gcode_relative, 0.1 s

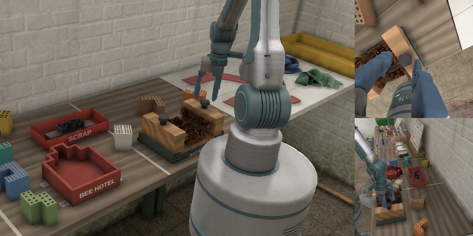R 384 -199 159, -1 1 -100, -69 -72 0, 50. Base. Camera -560 900 843, 62 -62 -48, -66 -75 11

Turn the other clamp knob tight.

G91 G1 X-0.1 Y0.1 Z-9.4
